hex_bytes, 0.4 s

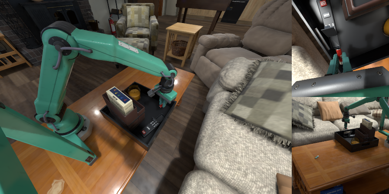R 98 451 344, 1 100 0, -66 1 75, 13. Camera 584, 0 75 66, 100 0 0

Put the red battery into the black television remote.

80D7D48137FE807802FFF
